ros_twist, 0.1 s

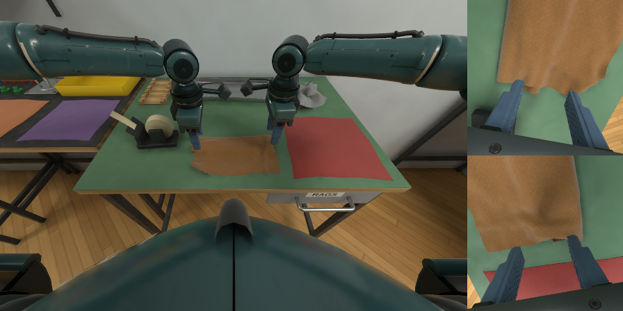R 476 -115 892, 2 -1 -100, 100 5 2, 50. L 455 104 892, 3 1 -100, -100 -4 -3, 47. Base. Head 0 50. Camera 106 0 1228, 64 0 -77, 0 -100 0

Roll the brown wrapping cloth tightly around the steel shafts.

right_twist: {linear: {x: 0.006, y: 0.021, z: -0.088}, angular: {x: -0.01, y: -0.22, z: 0.09}}
right_gripper: {position: 0.050}
left_twist: {linear: {x: 0.013, y: 0.005, z: -0.079}, angular: {x: 0.00, y: -0.22, z: -0.08}}
left_gripper: {position: 0.044}
cmd_vel: {linear: {x: 0.000, y: 0.000}, angular: {z: 0.00}}
head: {pan: 0.00, tilt: 0.00}
